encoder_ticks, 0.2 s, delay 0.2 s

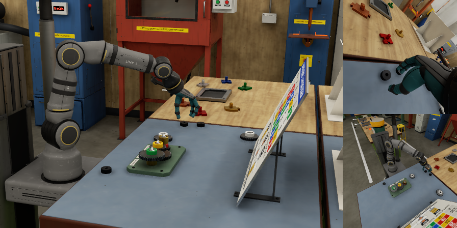R joints -59 2 -29 105 15 39 -23, 425 263 46, 0 0 -100, 71 70 0, 44, tips 12 11 104, 20 68 105, 5 68 105. Torso joints 358. Base. Camera 818 -1370 558, -25 92 -29, 96 27 1
1376,2071,1721,3237,2222,2489,1786,44,12,11,104,20,68,105,5,68,105,358,0,0,2048

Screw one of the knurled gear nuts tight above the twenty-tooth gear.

1366,2092,1740,3286,2231,2413,1796,38,13,17,104,20,65,105,5,66,105,358,0,0,2048
